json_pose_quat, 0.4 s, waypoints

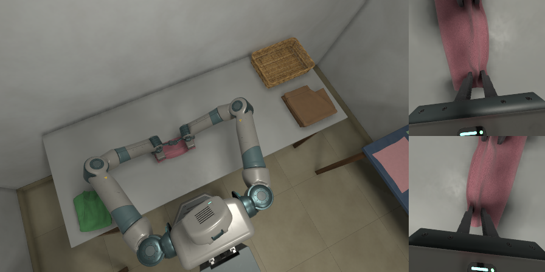R 552 -102 22, 0 1 -100, 100 0 0, 25. L 561 83 22, 0 0 -100, -100 0 0, 26. Base. Camera 105 32 1519, 29 -16 -94, -42 -91 3
{"right": {"position": [0.552, -0.102, 0.022], "rotation": [0.002, -0.706, -0.708, -0.003], "gripper": 0.025}, "left": {"position": [0.561, 0.083, 0.022], "rotation": [0.001, -0.707, 0.707, -0.002], "gripper": 0.026}, "base": [0.000, 0.000, 0.000]}

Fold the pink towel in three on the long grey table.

{"right": {"position": [0.560, -0.104, 0.019], "rotation": [-0.002, -0.706, -0.708, -0.001], "gripper": 0.009}, "left": {"position": [0.567, 0.084, 0.019], "rotation": [0.001, -0.707, 0.707, -0.001], "gripper": 0.011}}
